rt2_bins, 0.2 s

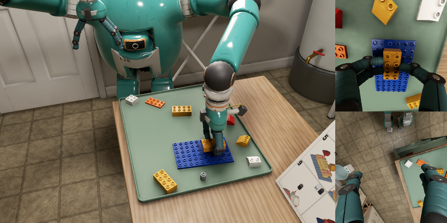R 363 -80 210, 0 0 -100, 0 100 0, 126, tips 0 -75 146, 12 74 147, -12 74 147. L 640 277 30, 0 0 -100, 99 15 0, 26, tips 0 23 129, 12 -20 130, -12 -20 130. Base. Camera 1236 183 658, -76 -4 -64, -3 100 -3

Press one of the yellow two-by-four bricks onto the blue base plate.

0 128 128 128 128 128 128 0 128 128 128 128 128 128 128 128 128 130 127 128 126 127 128 233 128 128 128 128 128 128 128 128 128 128 128 128
